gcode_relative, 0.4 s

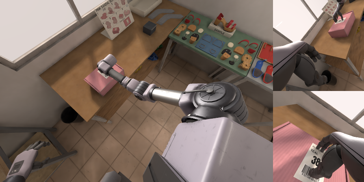R 693 -280 939, 4 10 -99, 99 -10 3, 62, tips 16 8 124, 24 85 126, 5 84 124, -14 86 122, -36 85 110. L 510 296 1102, 14 -5 -99, -75 65 -14, 52, tips 15 -13 124, 23 -80 125, 5 -80 125, -14 -81 121, -35 -81 109. Base. Camera 192 -47 1676, 20 -30 -93, -83 -56 0

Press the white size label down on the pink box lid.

T1 G91 G1 X-0.1 Y0.1 Z24.1 A0.0 B0.0 C0.0 S62.8
